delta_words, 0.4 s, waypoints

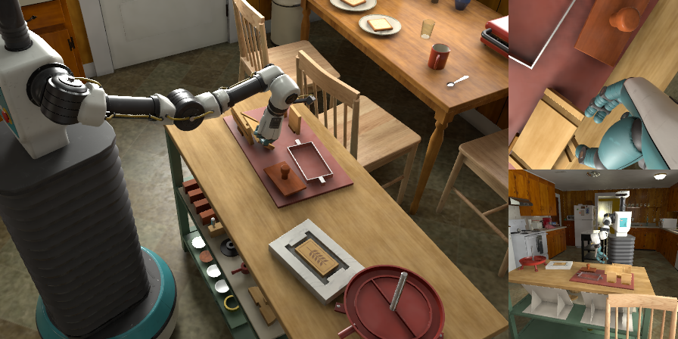R 38 1117 1353, -38 63 67, 0 73 -69, 36, tips 15 21 125, 23 72 125, 7 72 125, -10 40 66, -22 39 60. Base. Camera 1244, 0 69 72, 100 -1 0

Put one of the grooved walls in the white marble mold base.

R left 10 away 2 tipaway 13 cw 13 tipleft 3 open 1t500501500m499500500r500500500l500500500 B500500500
